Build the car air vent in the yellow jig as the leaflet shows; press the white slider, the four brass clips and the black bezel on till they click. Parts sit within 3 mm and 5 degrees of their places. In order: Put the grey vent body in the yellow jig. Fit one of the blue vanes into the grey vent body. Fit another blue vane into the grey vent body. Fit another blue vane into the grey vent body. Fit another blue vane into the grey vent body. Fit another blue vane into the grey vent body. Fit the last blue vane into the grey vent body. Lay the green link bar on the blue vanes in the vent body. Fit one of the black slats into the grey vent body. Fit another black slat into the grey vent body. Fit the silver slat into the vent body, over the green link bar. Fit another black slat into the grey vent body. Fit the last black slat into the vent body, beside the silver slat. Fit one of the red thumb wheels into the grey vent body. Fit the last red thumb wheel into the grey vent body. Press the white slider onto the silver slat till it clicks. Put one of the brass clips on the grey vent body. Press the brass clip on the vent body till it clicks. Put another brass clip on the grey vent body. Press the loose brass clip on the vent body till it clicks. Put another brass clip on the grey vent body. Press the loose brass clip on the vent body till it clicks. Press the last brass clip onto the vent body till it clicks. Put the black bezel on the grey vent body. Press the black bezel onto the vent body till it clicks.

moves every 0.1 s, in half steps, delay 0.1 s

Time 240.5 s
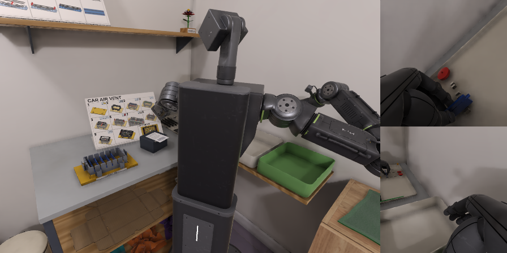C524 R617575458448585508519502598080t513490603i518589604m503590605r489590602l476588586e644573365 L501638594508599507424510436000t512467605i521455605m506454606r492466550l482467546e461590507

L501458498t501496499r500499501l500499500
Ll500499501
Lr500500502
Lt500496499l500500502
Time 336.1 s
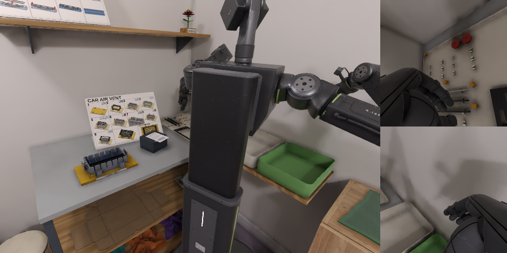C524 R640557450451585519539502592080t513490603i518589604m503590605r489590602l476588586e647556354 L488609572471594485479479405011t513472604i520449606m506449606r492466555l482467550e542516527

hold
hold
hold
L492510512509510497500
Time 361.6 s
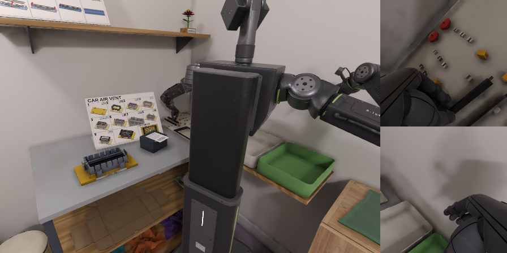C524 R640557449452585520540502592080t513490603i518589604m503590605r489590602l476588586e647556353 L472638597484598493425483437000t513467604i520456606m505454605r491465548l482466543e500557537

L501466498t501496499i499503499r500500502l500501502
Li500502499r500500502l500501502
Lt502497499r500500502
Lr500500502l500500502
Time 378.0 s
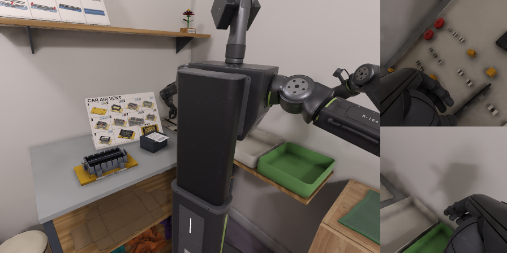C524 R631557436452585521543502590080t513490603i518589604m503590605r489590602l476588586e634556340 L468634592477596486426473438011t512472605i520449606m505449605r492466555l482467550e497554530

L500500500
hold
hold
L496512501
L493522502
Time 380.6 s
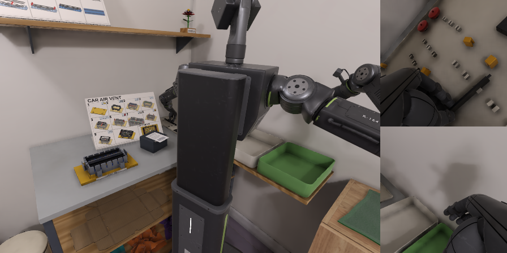C524 R631557436452585521543502590080t513490603i518589604m503590605r489590602l476588586e634556340 L467642593477597487426474438000t513466604i521454606m505454605r492466552l483467547e489562528

L501456498t500496499i499504499l500499499e527460514
L501450498t500496499r499499499
L501458498t501496499i500502499m500502499
L501474498t501497499i499502499r500499501l500500501
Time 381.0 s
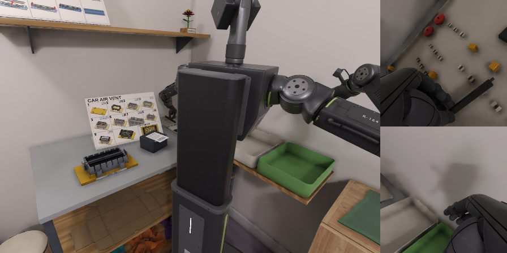C524 R631557436452585521543502590080t513490603i518589604m503590605r489590602l476588586e634556340 L467635593477597488426475438000t512467605i520455606m505454605r492466550l482466545e493557530

L501488498
hold
Lr500500501l500500501
Lm500501499l500500501
Lr500501501
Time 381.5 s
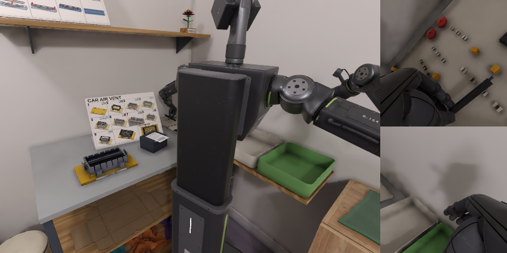C524 R631557436452585521543502590080t513490603i518589604m503590605r489590602l476588586e634556340 L467633593477597487426474438000t512467605i520455606m505454605r492465551l482466546e494554530

hold
Lt501497499
L501498496l500500501
hold
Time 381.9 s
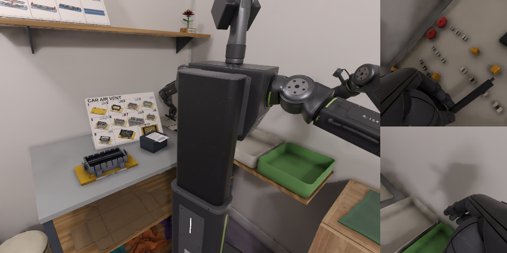C524 R631557436452585521543502590080t513490603i518589604m503590605r489590602l476588586e634556340 L467633593477596487426474438000t512467605i520455606m506453605r492466552l482466547e494554530

Li500502500
hold
hold
L506482485
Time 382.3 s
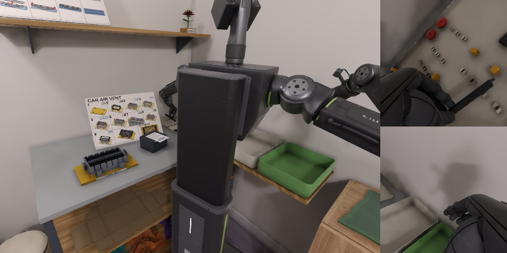C524 R631557436452585521543502590080t513490603i518589604m503590605r489590602l476588586e634556340 L467633593477596487426474438000t513467604i520454606m506453605r492466552l482466548e495554530

L515466469500498500500
L527454443496490499500
L538450419492480498500
L545452400488472497500e600426493
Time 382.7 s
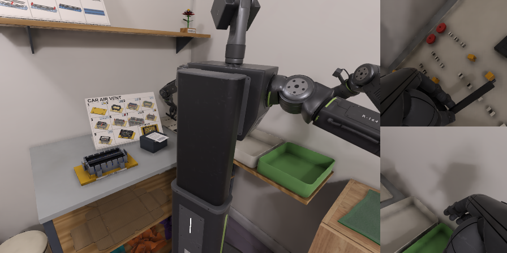C524 R631557437452585521543502590080t513490603i518589604m503590605r489590602l476588586e634556340 L469629589477597487427474437000t512467604i520455606m506453605r492466552l482466548e502548531

L548456391485468496500e596426486
L548460389483464495500e585430478
L548462391483462495500
L547464401496464493500
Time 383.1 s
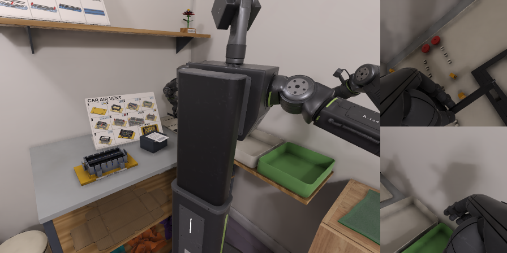C524 R631557436452585521543502590080t513490603i518589604m503590605r489590602l476588586e634556340 L477622572483596478438472427000t513467604i520455606m506453605r492466553l482466548e519536529

L544466411511466491500
L541468422522468490500
L536470433526470489500
L530474446526474491500e521448479
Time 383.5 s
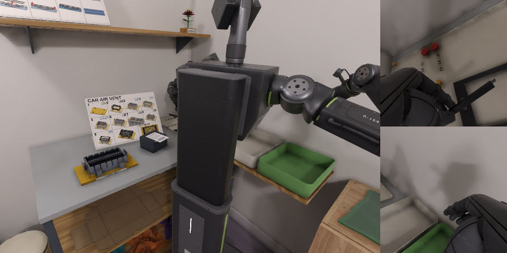C524 R631557436452585521543502590080t513490603i518589604m503590605r489590602l476588586e634556340 L486615555494598481455480413000t513467604i520455606m506453605r492466553l482466548e532524523

L525478455521478491500e504446485
L515486471514484494500e496458493
hold
hold
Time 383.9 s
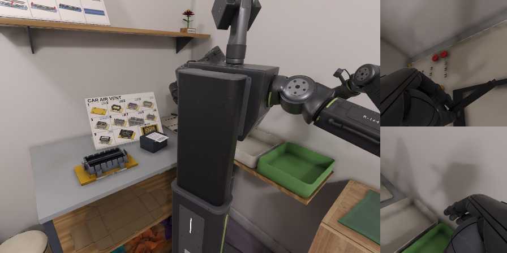C524 R631557436452585521543502590080t513490603i518589604m503590605r489590602l476588586e634556340 L490612549499600492465492407000t513467604i520455606m506453605r492466553l482466548e533518521

hold
hold
hold
hold
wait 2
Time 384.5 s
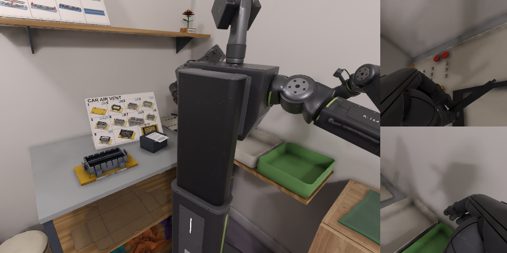C524 R631557436452585521543502590080t513490603i518589604m503590605r489590602l476588586e634556340 L491612548500600493466493406000t513467604i520455606m506453605r492466553l482466548e532517521

L496500499
hold
hold
L498500499
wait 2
B498499503
B491494513
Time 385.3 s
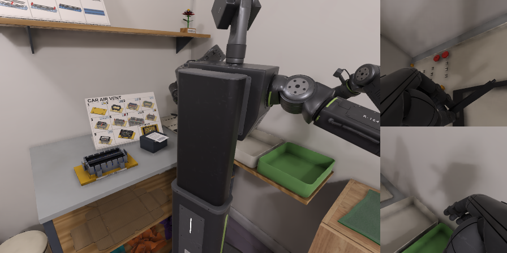C524 R631557436452585521543502590080t513490603i518589604m503590605r489590602l476588586e634556340 L490612548500600492466493406000t513467604i520455606m506453605r492466553l482466548e532517521

B481488527
B472482541
B465477553
B459473562
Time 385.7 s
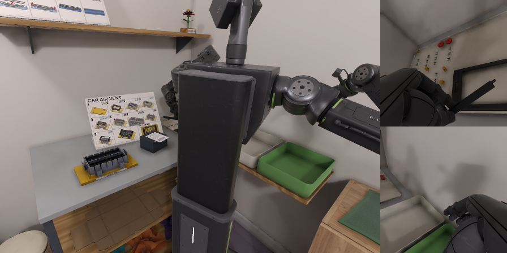C524 R627557435450585516534502594080t513490603i518589604m503590605r489590602l476588586e638556339 L476613533501600492475493403000t513467604i520455606m506453605r492466553l482466548e523517513

B454470568
B452468572
B452467572
B454468569
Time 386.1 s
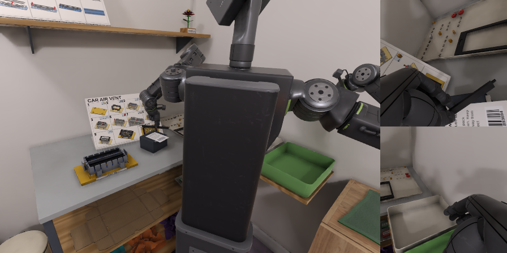C524 R620557431448585506514502599080t513490603i518589604m503590605r489590602l476588586e650556340 L452612495503600493496493400000t513467604i520455606m506453605r492466553l482466548e502517486

B458472564
B464476555
B471481544
B479487531
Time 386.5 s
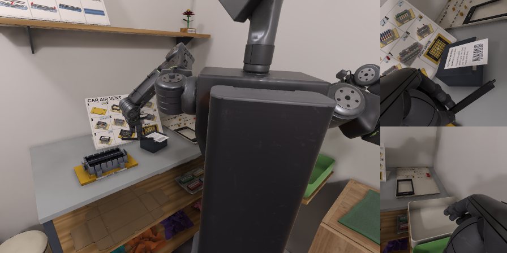C524 R615557425448585496496502600080t513490603i518589604m503590605r489590602l476588586e662556342 L438612458504600494514493401000t513467604i520455606m506453605r492466553l482466548e488517457

B489493517
hold
hold
hold
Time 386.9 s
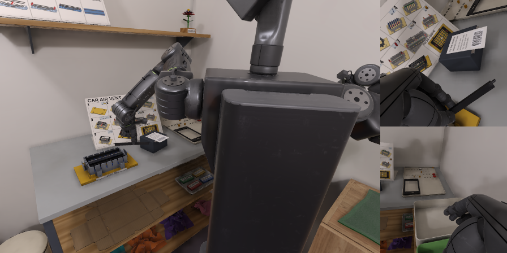C524 R614557425448585494491502600080t513490603i518589604m503590605r489590602l476588586e665556344 L436612449504600494519493402000t513467604i520455606m506453605r492466553l482466548e485517448

hold
hold
L486498508501488501500
L471502528500476503500
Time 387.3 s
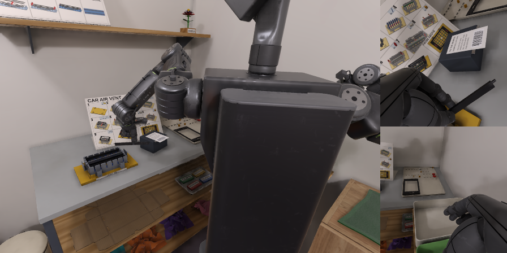C524 R614557425448585494491502600080t513490603i518589604m503590605r489590602l476588586e665556344 L435612450504600494519493402000t513467604i520455606m506453605r492466553l482466548e485517448

L456506541500466503500
L448506544498460504500
L443508532503458506500
L439512517505458509500e486514502
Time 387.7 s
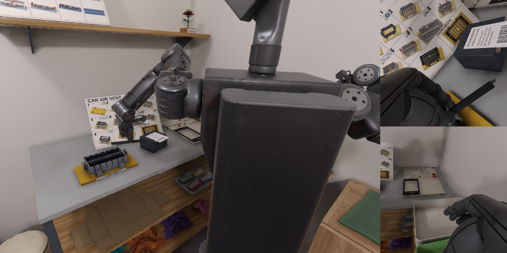C524 R614557425448585494491502600080t513490603i518589604m503590605r489590602l476588586e665556344 L428613457504600494537493408000t513467604i520455606m506453605r492466553l482466548e485517448

L438516496512462513500
L435522479519466517500
L434526463523470522500
L432530452525472523500
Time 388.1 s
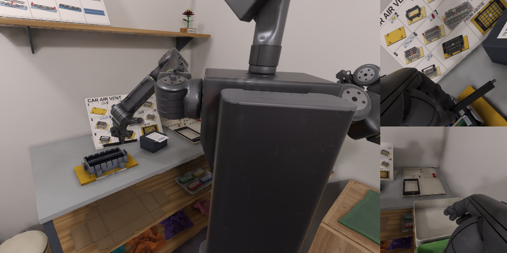C524 R614557425448585494491502600080t513490603i518589604m503590605r489590602l476588586e665556344 L418616457497600502557503418000t513467604i520455606m506453605r492466553l482466548e482522449

L432530449523474522500e470578503
Re501498499 L436532453521478519500e465570498
L446534466514484515500e465560495
L455532479e469548494
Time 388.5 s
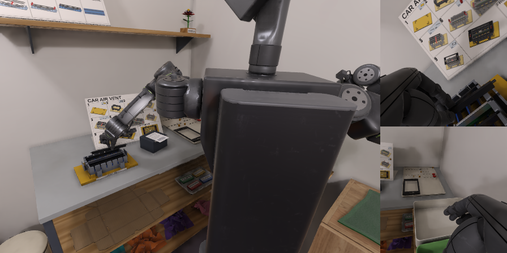C524 R614557425448585494491502600080t513490603i518589604m503590605r489590602l476588586e665556344 L407621450485598513567520428000t513467604i520455606m506453605r492466553l482466548e477534449

L472522491e479526495
Le489514497
hold
hold
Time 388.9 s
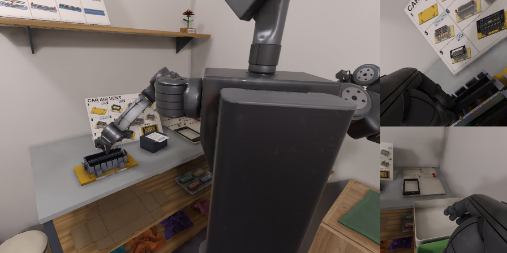C524 R613557425448585494491502600080t513490603i518589604m503590605r489590602l476588586e665555343 L402625448482597515568523430000t513467604i520455606m506453605r492466553l482466548e473540449

hold
L497502500504502496500
L494506503507502490500
L493510504507502490500
L491512505
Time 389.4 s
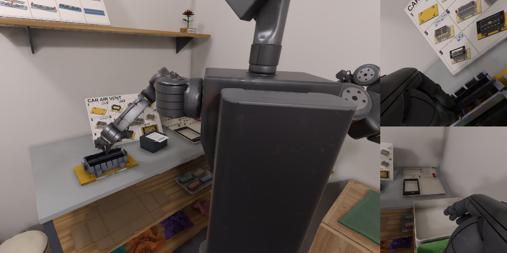C524 R614557425448585494491502600080t513490603i518589604m503590605r489590602l476588586e665555343 L402625448484597516568523430000t513467604i520455606m506453605r492466553l482466548e471540448

L491516505
L490518510
L491518508
L493516510
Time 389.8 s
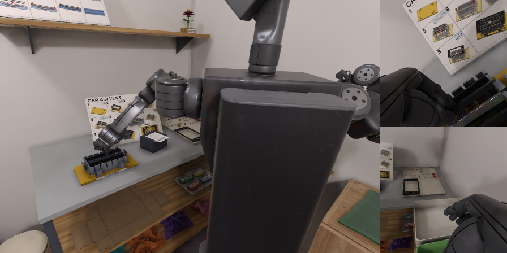C524 R614557425448585494491502600080t513490603i518589604m503590605r489590602l476588586e665555343 L401628450487597518568522430000t513467604i520455606m506453605r492466553l482466548e469542447

L494512506
hold
hold
hold
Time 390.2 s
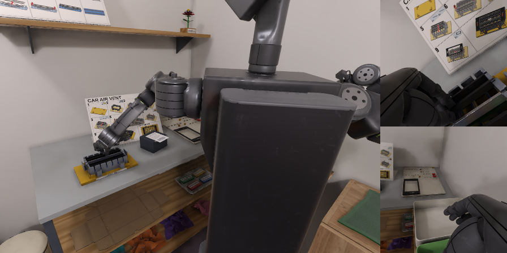C524 R613557425448585494491502600080t513490603i518589604m503590605r489590602l476588586e665555343 L399631451487597518568522430000t513467604i520455606m506453605r492466553l482466548e468544447

Lt500498500m500501500
Lt500499500i500501500
Lt500501500i500499500m500499500
Lt500501500i500498500m500498500
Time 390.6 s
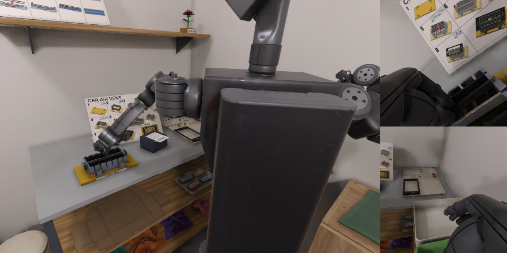C524 R614557425448585494491502600080t513490603i518589604m503590605r489590602l476588586e665555343 L399631451487597518568522430001t512467605i521455606m506453605r492466553l482466548e468544447

Lt500502500i500497500m500497500
Lt500503500i500497500m500497500
Lt500504500i500495500m500497500
Lm500499500r500500502l500500501
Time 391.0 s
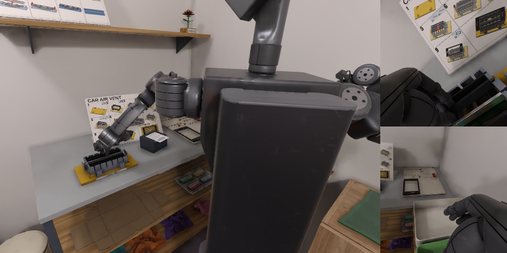C524 R614557425448585494491502600080t513490603i518589604m503590605r489590602l476588586e665555343 L399631451487597518568522430005t512469605i521452606m506450605r492466553l482466548e469544447

Li499497499
hold
hold
Lt501502500
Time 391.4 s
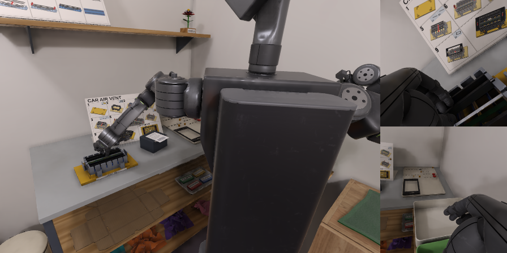C524 R614557425448585494491502600080t513490603i518589604m503590605r489590602l476588586e665555343 L399631451487597518568522430009t512471605i520449605m506449605r492466554l482467549e468544447

L500498497
L501484499496502498500t501503500e499482501
L501468499493506496500e497460503
L504460502485510493500t500502500
